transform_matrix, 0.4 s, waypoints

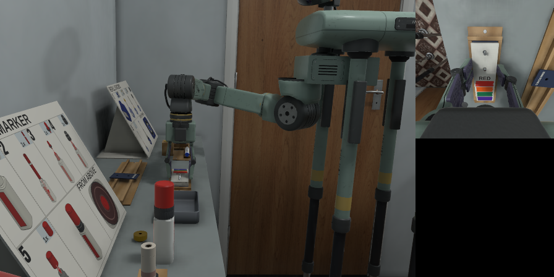R 582 129 44, 0 0 -100, 100 7 0, 49. Base. Camera 490 1203 359, 1 -98 -20, -100 -2 3
matrix: -0.069 0.998 -0.001 0.582 0.998 0.069 0.003 0.129 0.003 -0.001 -1.000 0.044; gripper: 0.049
base: 0.000 0.000 0.000

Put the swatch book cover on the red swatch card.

matrix: -0.069 0.998 -0.001 0.582 0.998 0.069 0.003 0.129 0.003 0.000 -1.000 0.043; gripper: 0.062
